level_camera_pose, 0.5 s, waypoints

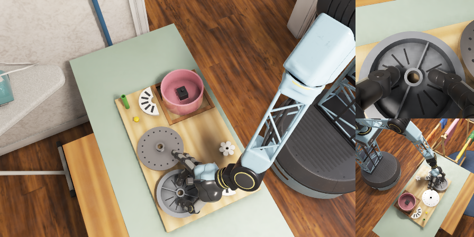R -20 1012 213, -67 75 -3, -8 -2 100, 40, tips 0 -33 175, 30 124 157, 0 29 177, -30 121 160. Camera 1076, -3 90 43, 100 3 0
R495753303433575497492498600040t500500500i500500500m500500500r500500500

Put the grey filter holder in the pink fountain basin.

R495755303433574496491497600041t500500501m500502501r500504496
